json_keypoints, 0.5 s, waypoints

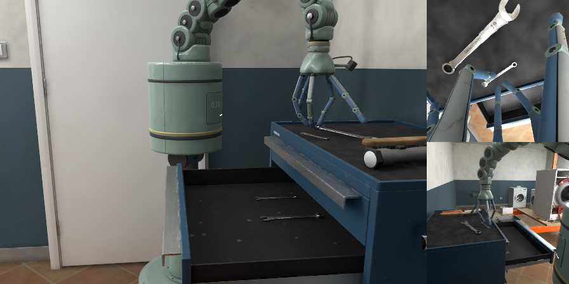R 557 -192 241, 0 0 -100, -62 -78 0, 21, tips 0 -17 191, 137 -45 167, 10 13 191, -10 13 191, -139 -45 165. Camera 792 -1234 400, -46 86 -20, 88 47 0
{"arm": {"points": [556.5, -192.3, 361.0, 569.2, -176.1, 241.0, 544.0, -208.0, 240.9], "thumb": [0.0, -16.9, 191.2], "index": [137.3, -44.6, 166.5], "middle": [9.6, 13.2, 191.1], "ring": [-9.6, 13.2, 191.3], "little": [-138.6, -45.0, 164.9]}}

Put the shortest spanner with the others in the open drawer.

{"arm": {"points": [556.6, -193.7, 339.0, 569.6, -177.6, 219.0, 543.7, -209.5, 219.0], "thumb": [0.0, -17.0, 191.2], "index": [138.1, -45.2, 165.8], "middle": [10.0, 13.4, 191.2], "ring": [-9.8, 13.1, 191.4], "little": [-138.0, -44.5, 165.2]}}
